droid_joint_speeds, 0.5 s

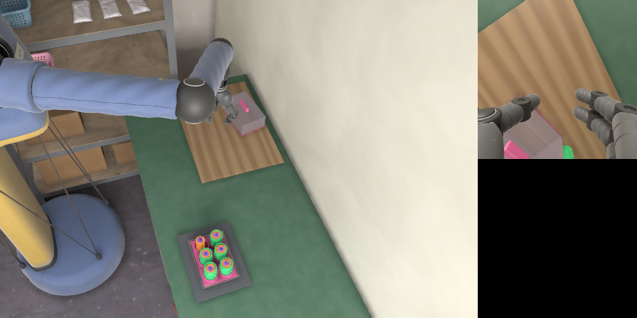R joints 92 31 -113 95 -69 0 11, 784 -162 986, -1 0 -100, -80 60 0, 53, tips 0 -39 177, 15 37 178, -15 37 178. Torso joints 896. Camera 335 -1280 2363, 26 53 -81, 92 -38 5

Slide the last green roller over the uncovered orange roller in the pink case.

[-0.02, -0.42, 0.02, -0.43, -0.02, 0.15, -0.07, 0.65, 0.000, 0.000, 0.000, 0.000, 0.000, 0.000, 0.000, 0.000, 0.000, -0.005]
